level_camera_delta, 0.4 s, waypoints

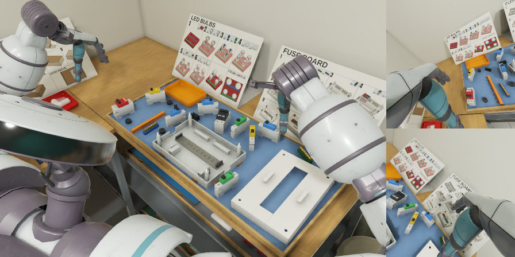R 255 609 771, 7 99 10, 40 -12 91, 119, tips 21 -14 152, 30 130 154, 6 130 154. L -400 562 1021, 0 100 0, -46 0 -89, 119, tips 21 13 152, 30 -130 154, 6 -130 154. Camera 824, -4 65 76, 100 6 0

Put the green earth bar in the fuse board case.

R497505479488511510500t500500500i500500500m500500500 L500500500
